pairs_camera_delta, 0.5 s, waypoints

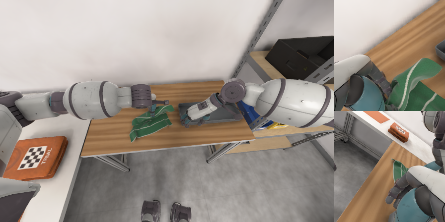R 141 68 617, 0 56 83, -100 6 -4, 45, tips 21 25 153, 30 90 155, 6 91 154. L -85 6 699, 0 67 74, 7 74 -67, 14, tips 23 -39 154, 29 -76 156, 6 -70 153. Camera 1433, 0 -57 -82

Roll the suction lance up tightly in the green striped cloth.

R: position x=+0 y=+0 z=+0 rotation rx=-0.2 ry=+0.0 rz=-0.3 grip=+1 thumb thumb_x=+0 thumb_y=+0 thumb_z=+0 index index_x=+0 index_y=+0 index_z=+0 middle middle_x=+0 middle_y=+1 middle_z=+0 | L: position x=-2 y=-7 z=+44 rotation rx=+7.1 ry=-0.2 rz=+0.2 grip=-14 thumb thumb_x=+1 thumb_y=-27 thumb_z=-9 index index_x=+0 index_y=+20 index_z=-7 middle middle_x=+1 middle_y=+4 middle_z=-2
